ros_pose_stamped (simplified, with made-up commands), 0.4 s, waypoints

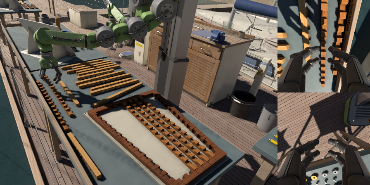R 215 -608 85, 0 0 -100, 0 100 0, 23, tips 18 -19 146, 18 19 146, -18 19 146, -18 -19 146. L 685 136 63, 0 0 -100, 94 35 0, 23, tips 18 19 147, 18 -20 146, -18 -19 147, -18 19 147. Base. Camera 523 1213 633, -27 -81 -52, -96 28 7
right_pose: {position: {x: 0.2147, y: -0.6077, z: 0.0851}, orientation: {x: 0.000, y: 1.000, z: 0.000, w: 0.000}}
right_gripper: {position: 0.0228}
right_thumb: {thumb_x: 0.0184, thumb_y: -0.0193, thumb_z: 0.1464}
right_index: {index_x: 0.0184, index_y: 0.0195, index_z: 0.1465}
right_middle: {middle_x: -0.0184, middle_y: 0.0195, middle_z: 0.1465}
right_ring: {ring_x: -0.0184, ring_y: -0.0195, ring_z: 0.1465}
left_pose: {position: {x: 0.6849, y: 0.1360, z: 0.0631}, orientation: {x: -0.572, y: -0.820, z: 0.000, w: 0.003}}
left_gripper: {position: 0.0230}
left_thumb: {thumb_x: 0.0182, thumb_y: 0.0194, thumb_z: 0.1468}
left_index: {index_x: 0.0184, index_y: -0.0197, index_z: 0.1464}
left_middle: {middle_x: -0.0184, middle_y: -0.0193, middle_z: 0.1466}
left_ring: {ring_x: -0.0184, ring_y: 0.0194, ring_z: 0.1468}
base: {forward: 0.0000, left: 0.0000, turn_left: 0.000}

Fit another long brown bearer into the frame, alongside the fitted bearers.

right_pose: {position: {x: 0.2145, y: -0.6076, z: 0.0852}, orientation: {x: 0.000, y: 1.000, z: 0.000, w: 0.000}}
right_gripper: {position: 0.0226}
right_thumb: {thumb_x: 0.0184, thumb_y: -0.0195, thumb_z: 0.1472}
right_index: {index_x: 0.0184, index_y: 0.0190, index_z: 0.1469}
right_middle: {middle_x: -0.0184, middle_y: 0.0190, middle_z: 0.1469}
right_ring: {ring_x: -0.0184, ring_y: -0.0190, ring_z: 0.1469}
left_pose: {position: {x: 0.6714, y: 0.1690, z: 0.0241}, orientation: {x: -0.572, y: -0.820, z: -0.001, w: 0.003}}
left_gripper: {position: 0.0231}
left_thumb: {thumb_x: 0.0182, thumb_y: 0.0186, thumb_z: 0.1469}
left_index: {index_x: 0.0184, index_y: -0.0194, index_z: 0.1463}
left_middle: {middle_x: -0.0184, middle_y: -0.0179, middle_z: 0.1466}
left_ring: {ring_x: -0.0184, ring_y: 0.0179, ring_z: 0.1468}
base: {forward: 0.0001, left: 0.0001, turn_left: 0.000}
